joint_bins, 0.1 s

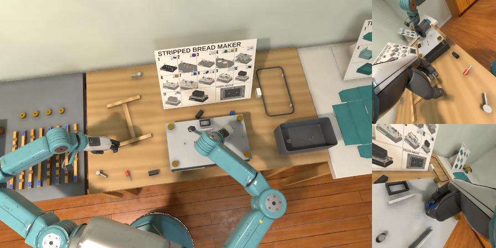R joints 99 31 -81 99 51 -105 98, 596 -185 111, 0 0 -100, 78 -63 0, 12, tips 15 32 124, 24 58 125, 5 59 124. L joints 114 79 -91 128 106 -60 -13, 420 243 143, 0 0 -100, -49 87 0, 35, tips 15 -22 124, 24 -72 125, 6 -72 125. Torso joints 208. Base. Camera 268 -124 1195, 31 8 -95, 26 -97 0

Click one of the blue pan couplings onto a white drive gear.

127 128 128 128 127 129 128 0 128 128 128 128 128 128 128 128 128 128 128 128 128 128 128 128 92 128 128 128 128 128 128 128 128 128 128 128 128 128
